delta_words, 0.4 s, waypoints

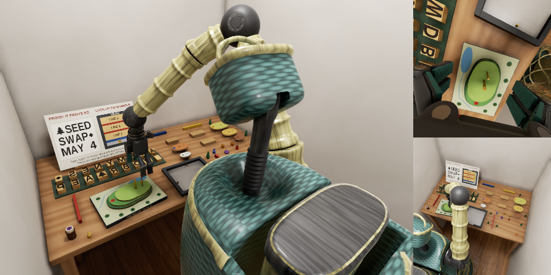R -251 611 810, -1 100 0, 65 0 -76, 112. Base. Camera 740, 2 49 87, 100 -5 0

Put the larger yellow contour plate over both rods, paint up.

R right 72 up 15 away 123 cw 1 tipright 1 B500500500
